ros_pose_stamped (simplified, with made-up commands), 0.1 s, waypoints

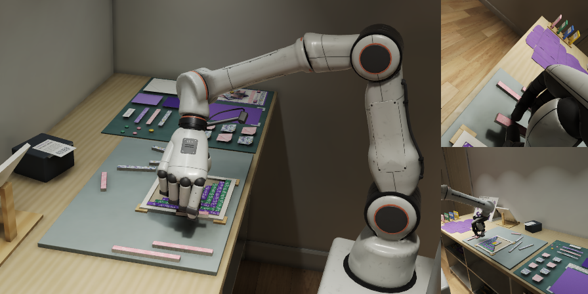R 490 130 51, 0 0 -100, -21 98 0, 0, tips 25 50 155, 26 80 157, 9 62 92, -14 59 81, -31 59 74. Base. Camera 100 1226 782, 26 -86 -43, -95 -32 6
pose: {position: {x: 0.4905, y: 0.1297, z: 0.0507}, orientation: {x: -0.107, y: 0.994, z: 0.002, w: 0.001}}
gripper: {position: 0.0000}
thumb: {thumb_x: 0.0245, thumb_y: 0.0499, thumb_z: 0.1548}
index: {index_x: 0.0259, index_y: 0.0798, index_z: 0.1568}
middle: {middle_x: 0.0091, middle_y: 0.0618, middle_z: 0.0915}
ring: {ring_x: -0.0143, ring_y: 0.0588, ring_z: 0.0811}
little: {little_x: -0.0306, little_y: 0.0589, little_z: 0.0738}
base: {forward: 0.0000, left: 0.0000, turn_left: 0.000}

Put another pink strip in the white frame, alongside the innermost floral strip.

pose: {position: {x: 0.5136, y: 0.0722, z: 0.0548}, orientation: {x: -0.123, y: 0.992, z: -0.003, w: -0.003}}
thumb: {thumb_x: 0.0255, thumb_y: 0.0563, thumb_z: 0.1518}
index: {index_x: 0.0268, index_y: 0.0744, index_z: 0.1539}
middle: {middle_x: 0.0091, middle_y: 0.0628, middle_z: 0.0902}
ring: {ring_x: -0.0148, ring_y: 0.0594, ring_z: 0.0797}
little: {little_x: -0.0302, little_y: 0.0591, little_z: 0.0728}
base: {forward: 0.0000, left: 0.0006, turn_left: 0.000}
